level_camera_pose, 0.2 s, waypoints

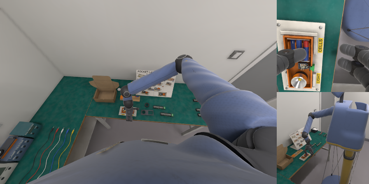R -81 898 342, 0 100 -1, -8 -1 -100, 60, tips 0 -42 168, 15 40 170, -15 40 170. Base. Head -5 55. Camera 934, 0 82 57, 100 0 0
R480724335500600499492499400060t500500500i500500500m500500500 B500500500 E500500

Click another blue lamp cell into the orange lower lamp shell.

R480725335500600499492499400060
